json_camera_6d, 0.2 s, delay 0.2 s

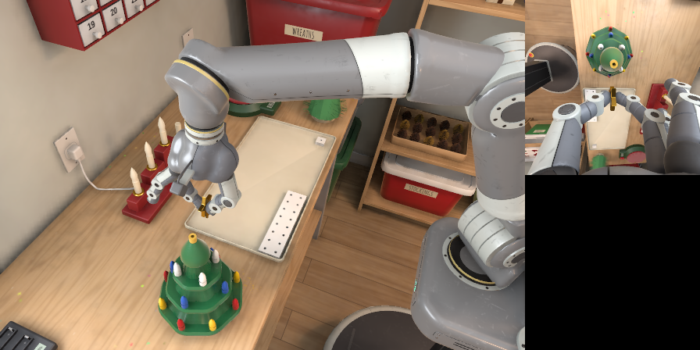R -107 52 752, -10 67 74, -92 -35 19, 3, tips 0 -14 176, 30 95 176, 0 12 178, -30 95 176. Camera 896, 3 -70 -72
{"arm": {"position": [-0.107, 0.052, 0.752], "rotation": [-0.385, 0.658, -0.648, -0.918, -0.347, 0.193], "gripper": 0.003, "thumb": [0.000, -0.014, 0.176], "index": [0.030, 0.095, 0.176], "middle": [0.000, 0.012, 0.178], "ring": [-0.030, 0.095, 0.176]}}

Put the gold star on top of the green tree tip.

{"arm": {"position": [-0.133, 0.072, 0.708], "rotation": [-0.377, 0.655, -0.655, -0.921, -0.340, 0.190], "gripper": 0.000, "thumb": [0.000, -0.005, 0.172], "index": [0.030, 0.095, 0.176], "middle": [0.000, -0.003, 0.172], "ring": [-0.030, 0.095, 0.176]}}
